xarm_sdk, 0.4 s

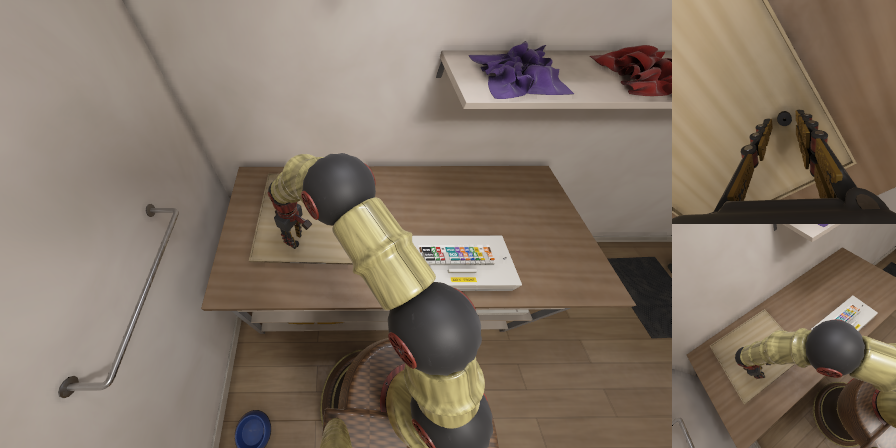R 533 399 883, 0 0 -100, -89 45 0, 39. Base. Camera 48 203 1758, 54 4 -84, 8 -100 0
arm.set_servo_cartesian([532.8, 399.3, 882.9, 179.9, -0.2, -116.9])
arm.set_gripper_position(248)
base.move(0.0, 0.0, 0.0)

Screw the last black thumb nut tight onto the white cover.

arm.set_servo_cartesian([533.6, 400.9, 858.2, 179.9, -0.2, -116.4])
base.move(-0.1, 0.0, 0.0)
